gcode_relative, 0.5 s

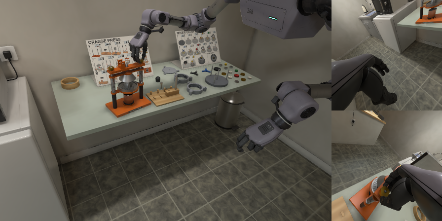R 447 -387 1046, -2 -1 -100, 82 57 -2, 21, tips 14 28 124, 22 66 125, 5 63 125, -11 40 62, -27 38 57. L 200 255 947, -14 -16 -98, -99 10 12, 59, tips 15 -9 124, 24 -84 125, 5 -84 126, -11 -40 66, -27 -37 60. Base. Camera 713 649 1479, -31 -75 -58, -94 35 6

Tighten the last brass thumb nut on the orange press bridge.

T1 G91 G1 X1.3 Y-1.3 Z0.3 A0.3 B-0.4 C-59.1 S6.4
T1 M100 (thumb) 0.5 2.0 -0.6
T1 M100 (index) -0.1 -0.9 -0.1
T1 M100 (middle) 0.0 -1.0 -0.4
T1 M100 (ring) -0.1 0.5 -2.7
T1 M100 (little) -0.1 0.5 -3.6
